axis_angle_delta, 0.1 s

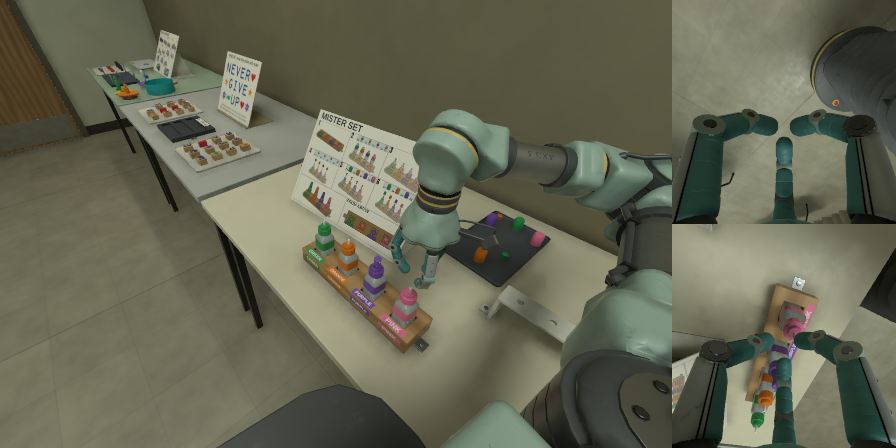R 323 -354 166, -1 1 -100, 5 100 1, 26, tips 0 -21 146, 18 11 146, -18 11 147. L 398 287 206, 0 0 -100, -19 -98 0, 15, tips 0 16 132, 14 -8 132, -14 -8 132. Base. Camera 98 -44 571, 66 -40 -64, -52 -86 0

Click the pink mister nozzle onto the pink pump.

right position: 3.1 -5.1 -1.2; rotation: 0.79 0.06 0.61 7.1; gripper: 2.6; thumb: 0.0 0.1 0.0; index: -0.1 0.0 0.0; middle: 0.0 0.0 0.0
left position: 0.0 0.0 0.0; gripper: 1.6; thumb: 0.0 0.0 0.0; index: 0.0 0.0 0.0; middle: 0.0 0.0 0.0
base: 0.0 0.0 0.0
